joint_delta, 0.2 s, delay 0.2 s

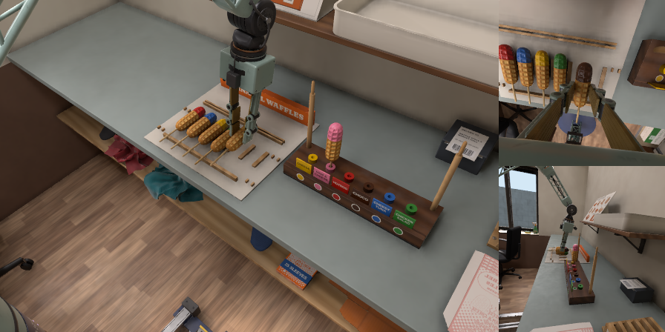R joints 1 51 92 4 47 -4, 826 9 882, -17 5 -98, 1 -100 -5, 37. Torso joints 154. Camera 252 -576 1622, 48 47 -74, 65 -76 -7

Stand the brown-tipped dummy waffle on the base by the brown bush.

R534415652414282515496
